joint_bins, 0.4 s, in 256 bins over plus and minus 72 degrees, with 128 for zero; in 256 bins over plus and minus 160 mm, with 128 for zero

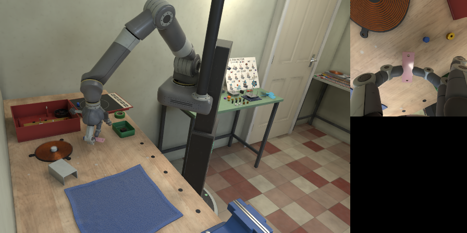R joints -77 44 -27 108 13 44 104, 361 409 929, 2 -8 -100, 18 -98 8, 20, tips 0 -25 158, 30 114 166, 0 19 160, -30 123 159. Torso joints 862. Base. Camera -201 1317 1615, 19 -87 -46, -96 -27 12

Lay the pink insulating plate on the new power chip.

127 126 127 129 127 129 128 9 128 128 128 128 128 128 128 128 128 128 128 128 128 128 128 128
